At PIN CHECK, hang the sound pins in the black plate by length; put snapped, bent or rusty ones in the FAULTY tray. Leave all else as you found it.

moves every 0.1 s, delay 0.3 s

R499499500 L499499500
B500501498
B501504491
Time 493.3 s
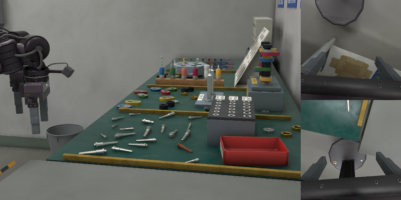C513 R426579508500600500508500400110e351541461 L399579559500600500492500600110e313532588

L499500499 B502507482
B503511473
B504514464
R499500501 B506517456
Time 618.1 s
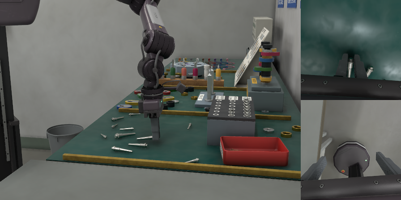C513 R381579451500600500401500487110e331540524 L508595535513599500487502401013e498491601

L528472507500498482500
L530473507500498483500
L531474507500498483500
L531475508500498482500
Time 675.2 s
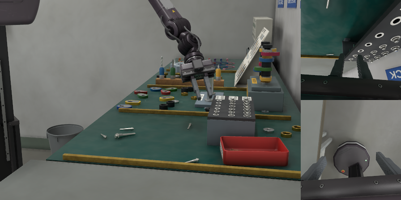C513 R381579451500600500401500487110e331540524 L547572559517574435598484507027e490461626

L490516521516508502500
L490517520516508502500
L490519518516509503500
L492521516516509503500
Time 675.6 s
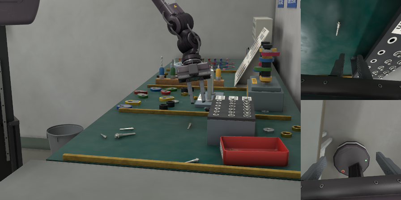C513 R381579451500600500401500487110e331540524 L543578568509588454599485492027e490460626

L492521513515508503500
L494517508513507503500
L496513504510506503500
L498507501506504501500
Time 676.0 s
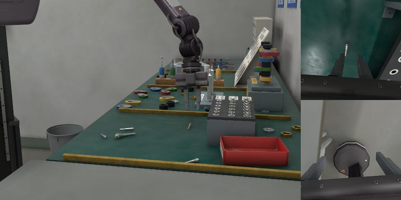C513 R381579451500600500401500487110e331540524 L539589577500598479596495474027e494465620

L499501500502501500500
hold
hold
L498505501500499500500
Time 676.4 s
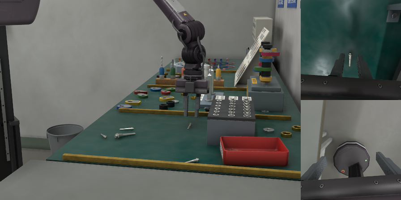C513 R381579450500600500401500487110e331540524 L538593577496599488595500468027e497469616

L498511500500498500500
L498514499
L498513499
L498509500
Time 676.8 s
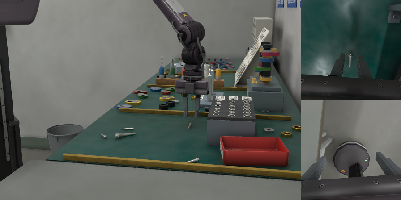C513 R381579451500600500401500487110e331540524 L538595578496599488595500470027e497471614

L498505500
hold
hold
L499499500500500499473
